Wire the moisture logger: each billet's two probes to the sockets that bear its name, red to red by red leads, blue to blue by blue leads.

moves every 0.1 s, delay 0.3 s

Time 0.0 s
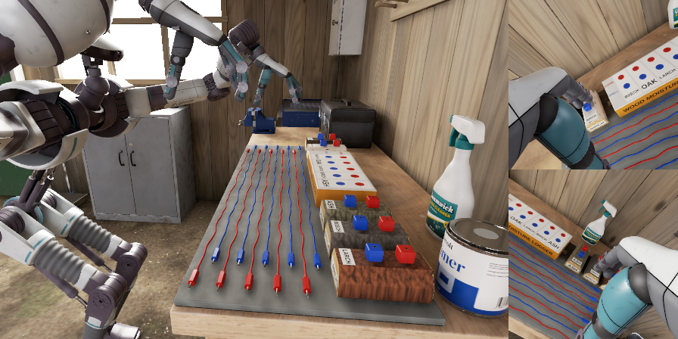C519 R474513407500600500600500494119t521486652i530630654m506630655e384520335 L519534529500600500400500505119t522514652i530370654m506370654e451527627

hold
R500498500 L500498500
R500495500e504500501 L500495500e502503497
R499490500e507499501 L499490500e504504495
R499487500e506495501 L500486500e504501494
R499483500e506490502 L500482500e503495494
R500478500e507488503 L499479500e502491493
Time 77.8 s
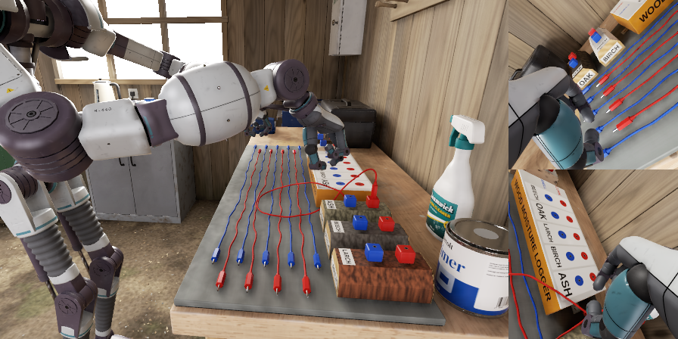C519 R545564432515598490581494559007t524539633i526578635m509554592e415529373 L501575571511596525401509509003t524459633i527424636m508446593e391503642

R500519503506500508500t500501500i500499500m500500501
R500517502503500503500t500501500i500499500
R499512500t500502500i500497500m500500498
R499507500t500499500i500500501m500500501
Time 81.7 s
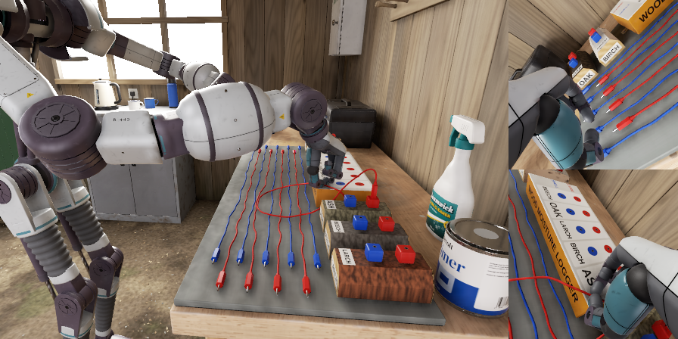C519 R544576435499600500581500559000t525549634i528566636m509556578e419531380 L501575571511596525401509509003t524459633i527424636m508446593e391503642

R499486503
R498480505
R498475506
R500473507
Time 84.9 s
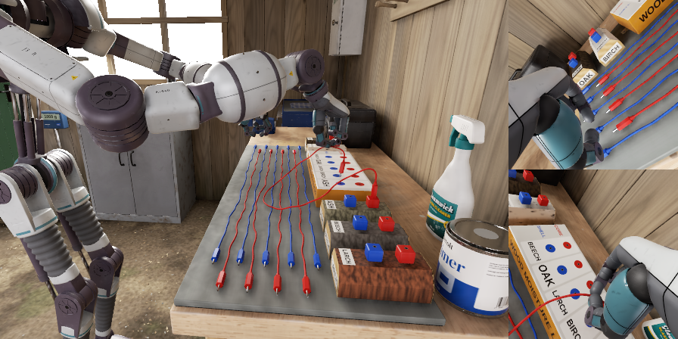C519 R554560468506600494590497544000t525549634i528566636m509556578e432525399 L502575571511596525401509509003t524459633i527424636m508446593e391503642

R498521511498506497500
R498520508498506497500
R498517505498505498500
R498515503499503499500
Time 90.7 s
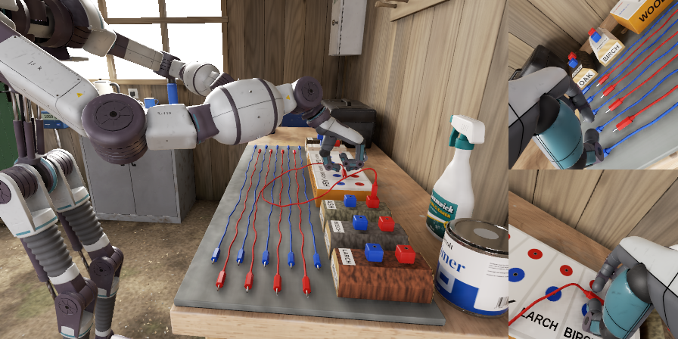C519 R562574456507600505599494489003t524541633i527575635m509554593e429533405 L501575571511596525401509509003t524459633i527424636m508446593e391503642

hold
hold
Rt500501500i500499500
R500500500t500505500i500496500
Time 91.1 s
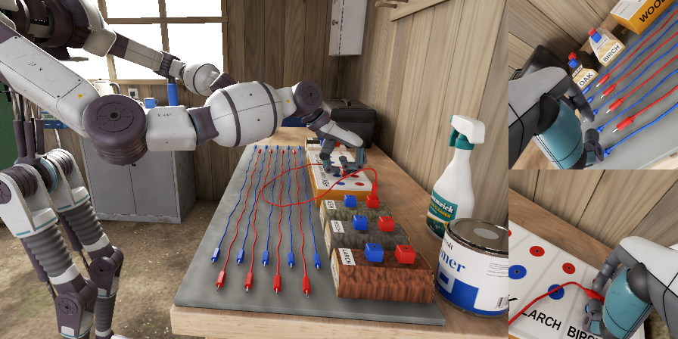C519 R562575456507600505599494489003t524541633i527575635m509554593e429533406 L501575571511596525401509509003t524459633i527424636m508446593e391503642

Ri501495500
Rt500505500i501495500
Rt500504500i501495500
Rt500501499i500498499m500500499
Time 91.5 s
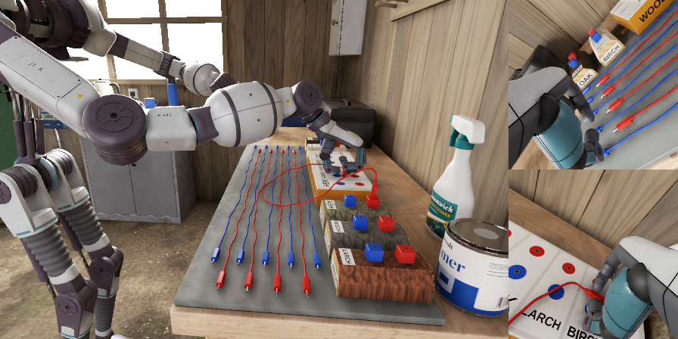C519 R562575456507600505599494489000t524544633i527572636m509554593e429533406 L501575571511596525401509509003t524459633i527424636m508446593e391503642

Rt500503497i500497497m500500496
hold
Rt501505498i501495498m500500496
Rm500500496
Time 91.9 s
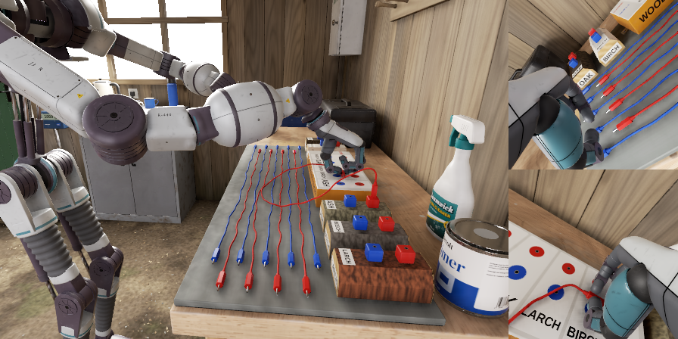C519 R562575456507600505599494489000t524544634i527571636m509554592e429533406 L501575571511596525401509509003t524459633i527424636m508446593e391503642

hold
Rt501506498m500500496
Rt502512494i502489494m500500497
Rt503519489i503482489m500500497
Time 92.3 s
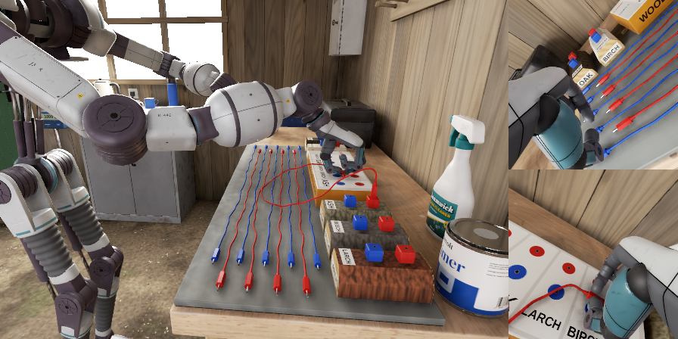C519 R562575456507600505599494489000t524544634i527571636m509554587e429533406 L501575571511596525401509509003t524459633i527424636m508446593e391503642

R500499500t504524485i505478485m500501497
R500498500i504478485m500500497
R500496500m500501497
R500493500m500501497
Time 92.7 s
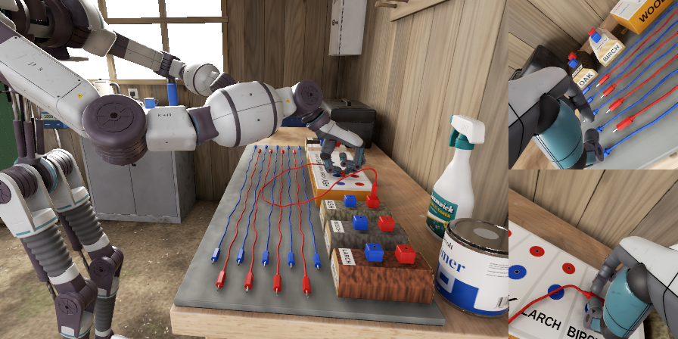C519 R562575456507600505599494489000t524545634i528570636m509554584e429533406 L501575571511596525401509509003t524459633i527424636m508446593e391503642

R500490500t506524486
R500488500
R500491501
hold
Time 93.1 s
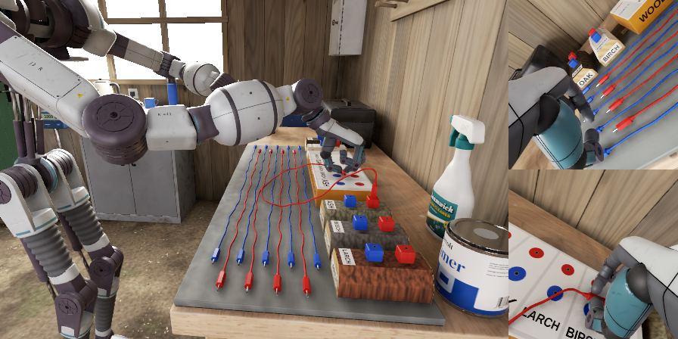C519 R562573456507600505599494489000t522545634i527571636m509556580e429533405 L501575571511596525401509509003t524459633i527424636m508446593e391503642

hold
hold
R501508499
R500515499t504517491i503483490
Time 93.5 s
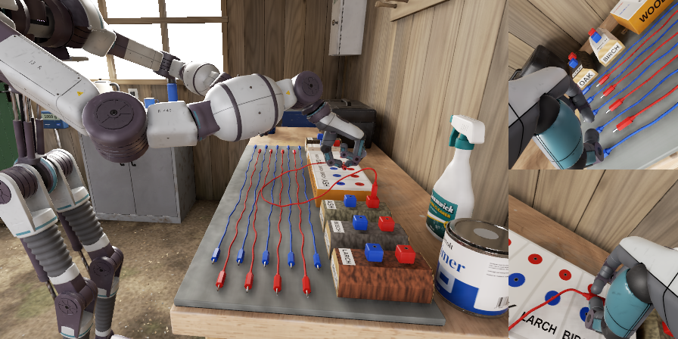C519 R562570456507600505599494489000t522545634i527571637m509556579e429532405 L501575571511596525401509509003t524459633i527424636m508446593e391503642

R499513500t501506497i501494497
Rt499499500i499500500
Ri498501500
Rt500498500i499502500
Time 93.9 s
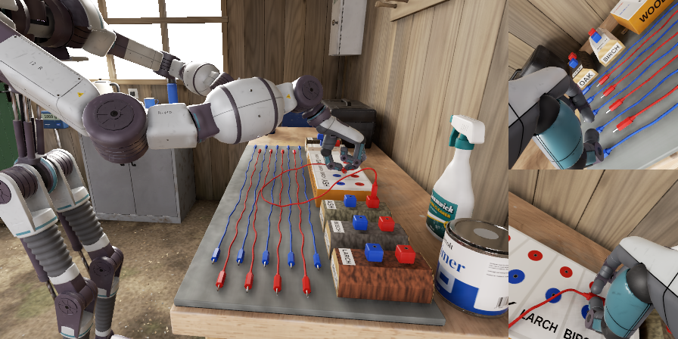C519 R562574456507600505599494489000t524546634i530571637m509556579e429533406 L501575571511596525401509509003t524459633i527424636m508446593e391503642

Rt500498500
Rt501496500i499504499m500499504
Ri499504499m500500507
Rt501498500m500500507
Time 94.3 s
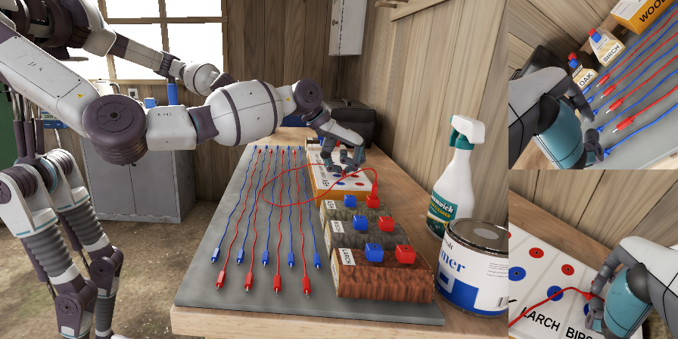C519 R562574456507600505599494489000t522544634i527572637m509556579e429533406 L501575571511596525401509509003t524459633i527424636m508446593e391503642

Ri500501500m500500508
Rt501500500m500499506
Rm500499506
hold
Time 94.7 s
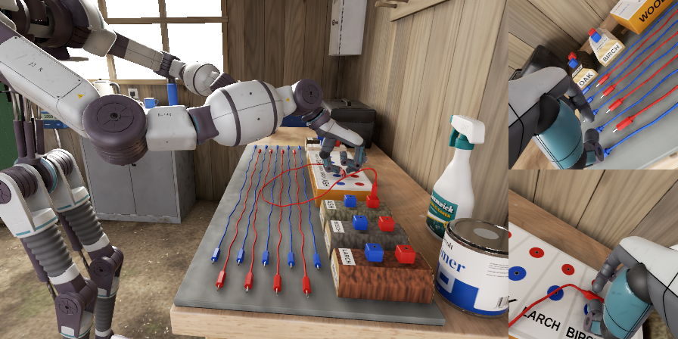C519 R562574456507600505599494489004t523541634i526576636m509555586e429533406 L501575571511596525401509509003t524459633i527424636m508446593e391503642

hold
R500496500499500500500
R499490499497500500500
R498482496493500500500
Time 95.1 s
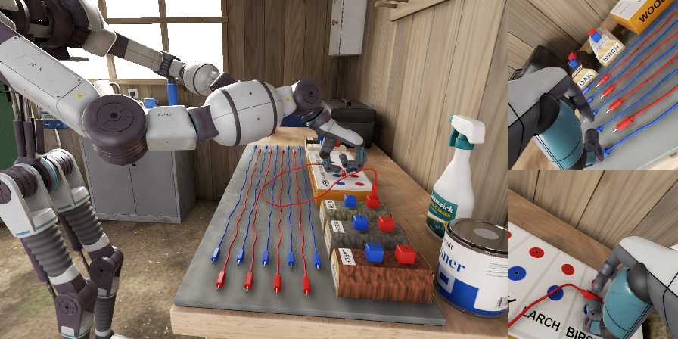C519 R562574456507600505599494489004t524541634i527576636m509554593e429533406 L501575571511596525401509509003t524459633i527424636m508446593e391503642

R497476493489501500500
R496474491487501501500
R495477490487501502500
R495482490488501501500e507485496
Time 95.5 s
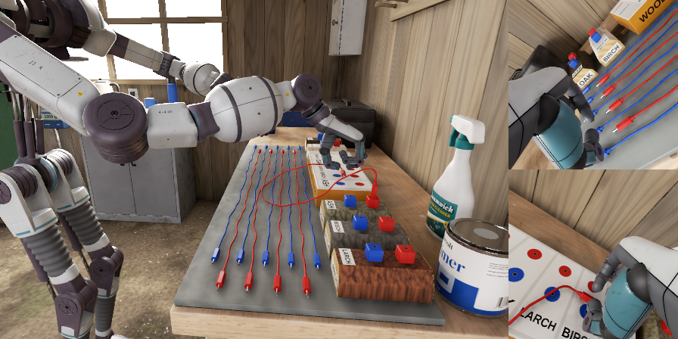C519 R562569455507600498599493489004t524541634i527576636m509554593e430530405 L502575571511596525401509509003t524459633i527424636m508446593e391503642

R496488492489501501500
R498495494492501501500
R499502498495500501500
R499504500
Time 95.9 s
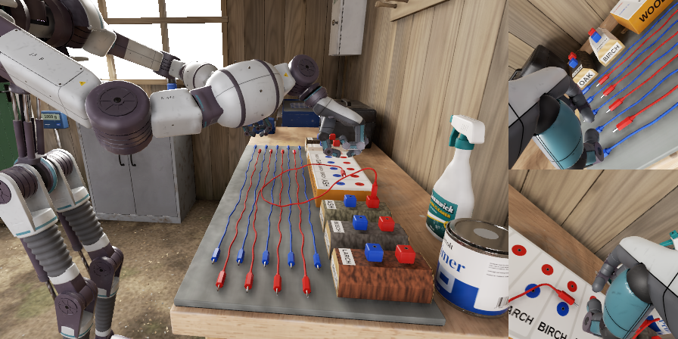C519 R560560450506598479599491489004t524541634i527576636m509554593e433525403 L501575571511596525401509509003t524459633i527424636m508446593e391503642

R500500500
hold
hold
R501503502501500500500
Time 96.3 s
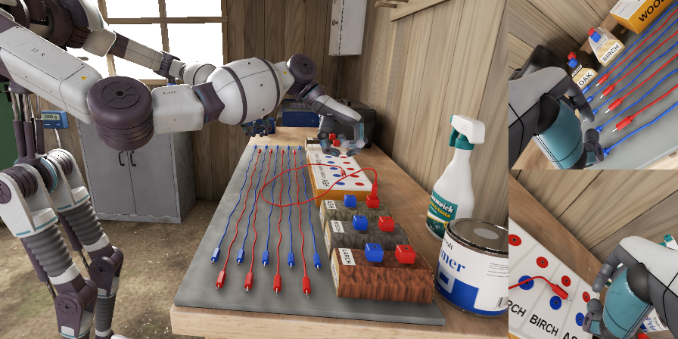C519 R559559449505596473599491489004t524541634i527576636m509554593e433524404 L502575571511596525401509509003t524459633i527424636m508446593e391503642

R502505505502501500500
R504510509503501500500
R505515511504501500500
R505519512505501500500
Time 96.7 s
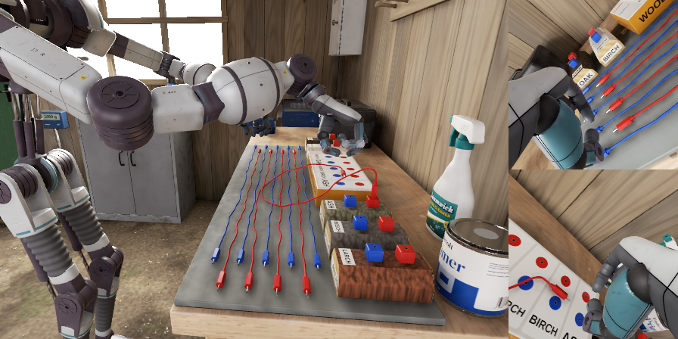C519 R559560449505597474599492489004t524541634i527576636m509554593e433525405 L501575571511596525401509509003t524459633i527424636m508446593e391503642

R506519512506501499500
R505518510506501499500
R503517507505501500500
R502515504
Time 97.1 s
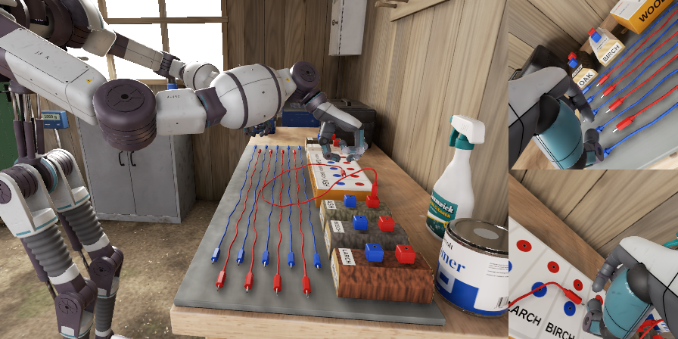C519 R562568455505598481599493487004t524541634i527576636m509554593e433527410 L501575571511596525401509509003t524459633i527424636m508446593e391503642

R501513502
R500509501
R500506501
hold
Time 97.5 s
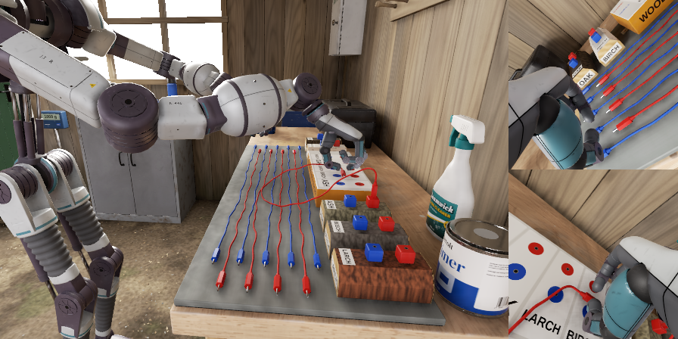C519 R563574457504599486599494485004t524541634i527576636m509554593e433529413 L501575571511596525401509509003t524459633i527424636m508446593e391503642

hold
hold
Rt500504500i500496500
Rt500505500i500495500
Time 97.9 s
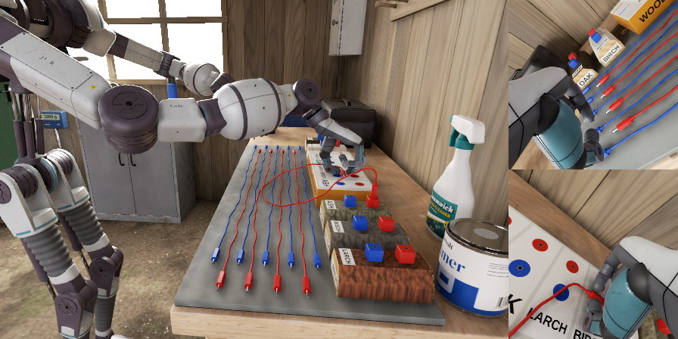C519 R563576457504599486599493485004t524541634i527576636m509554593e433529413 L501575571511596525401509509003t524459633i527424636m508446593e391503642

Ri500495500
Rt500500499i500499500
Rt500501498i500498498m500500499
Rt501502498i501497498m500499496
hold
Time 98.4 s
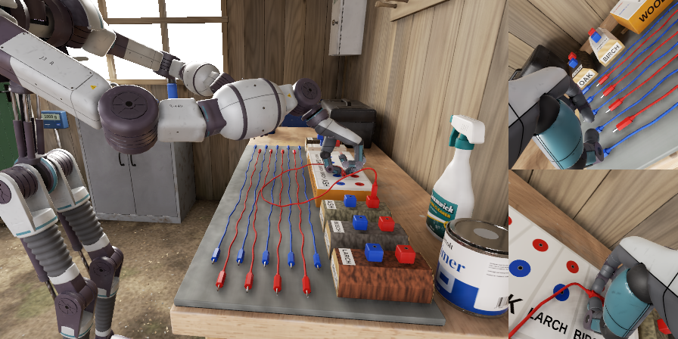C519 R563576457505599486599493485000t524544634i527572636m509554593e433529413 L501575571511596525401509509003t524459633i527424636m508446593e391503642

Rt501503499m500500496
Rm500500496
Rt500503499m500500496
Rm500500496
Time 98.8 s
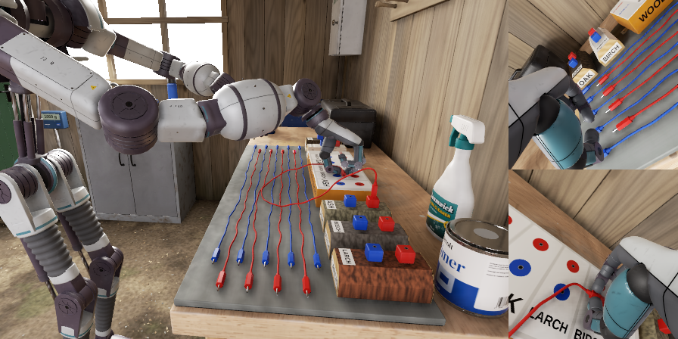C519 R563576457504599486599494485000t524544633i527572635m509553589e433529413 L501575571511596525401509509003t524459633i527424636m508446593e391503642

hold
Rm500500497
Rt500502500i500499500m500500499
Rt501500500i500499500m500500501
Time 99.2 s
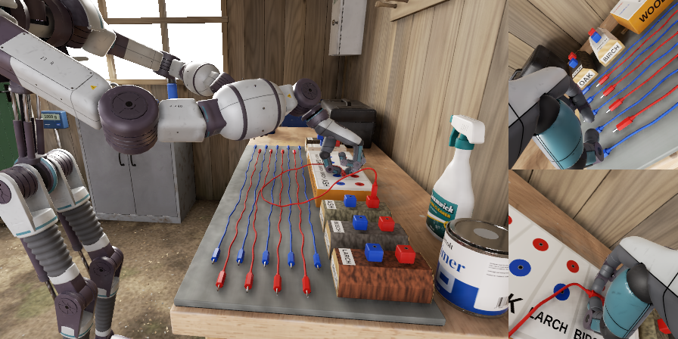C519 R563576457504599486599494485000t524544633i527572635m509554584e433529413 L501575571511596525401509509003t524459633i527424636m508446593e391503642

Rt500499500i500501500m500500502
hold
Rt500499500i500502500
Rt500498500
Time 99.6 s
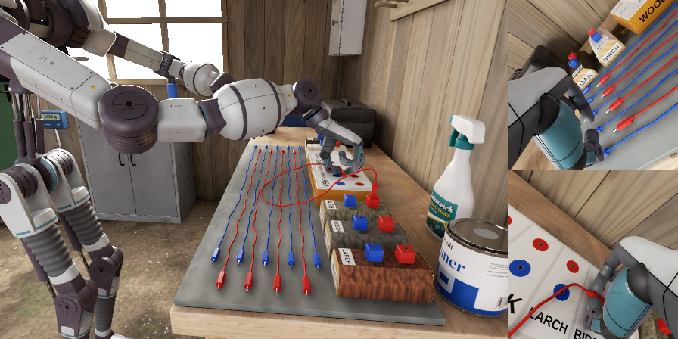C519 R563576457504599486599493485000t524543633i527572635m509554584e433529413 L501575571511596525401509509003t524459633i527424636m508446593e391503642

Rt500497500i500503500
hold
Rt500499500i500501500
hold
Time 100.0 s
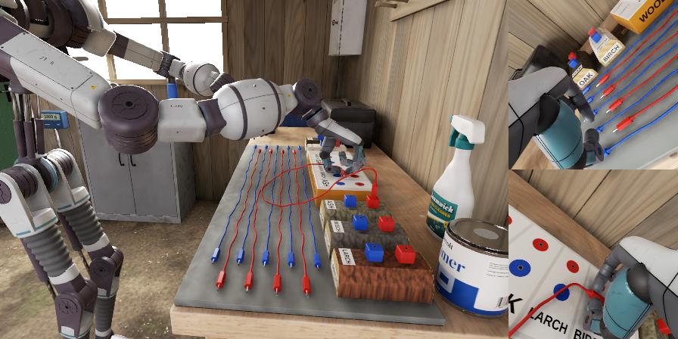C519 R563576457504599486599493485003t524541633i527575635m509554585e433529413 L501575571511596525401509509003t524459633i527424636m508446593e391503642

R500499500
R500497500
R500497499m500500502
R500498500i499501500m500500505
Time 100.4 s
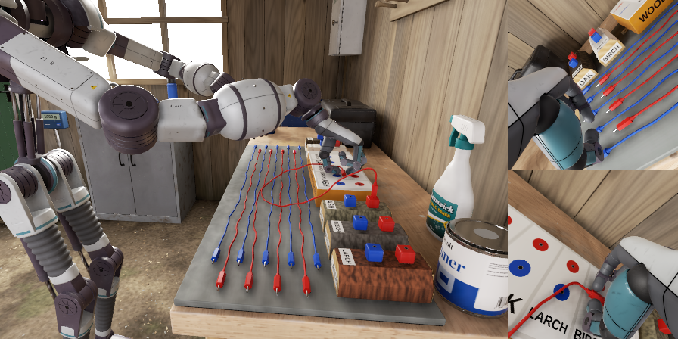C519 R563576457504599486599494485004t524540633i527575635m509554585e433529413 L501575571511596525401509509003t524459633i527424636m508446593e391503642

Rm500500506
R500500500m500501505
Rt500504500i500497500m499501504
Rt500505500i501495500
